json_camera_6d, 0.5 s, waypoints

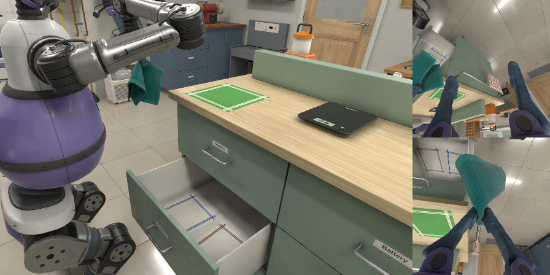R -241 -284 1002, 15 81 56, -52 -42 74, 4. L -370 -469 1193, 31 81 51, -19 -47 86, 100. Camera 1222, 3 -88 -47
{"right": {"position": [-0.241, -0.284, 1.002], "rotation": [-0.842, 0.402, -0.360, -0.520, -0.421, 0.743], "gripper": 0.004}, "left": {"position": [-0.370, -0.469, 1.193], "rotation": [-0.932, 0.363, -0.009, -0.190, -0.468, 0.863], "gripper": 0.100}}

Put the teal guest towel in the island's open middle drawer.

{"right": {"position": [-0.147, -0.153, 0.887], "rotation": [-0.878, 0.331, -0.347, -0.468, -0.432, 0.771], "gripper": 0.000}, "left": {"position": [-0.369, -0.469, 1.193], "rotation": [-0.932, 0.363, -0.010, -0.192, -0.470, 0.861], "gripper": 0.100}}
